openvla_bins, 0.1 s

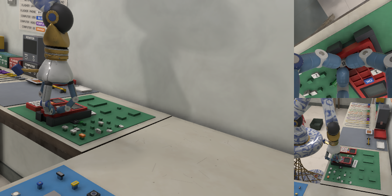R -258 41 670, -13 96 23, 8 -22 97, 9, tips 0 -12 133, 11 7 132, -12 6 132. Base. Camera 1122, 13 -96 -24

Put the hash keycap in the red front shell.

128 128 128 128 128 128 0 128 124 131 133 131 132 122 130 132 128 128 128
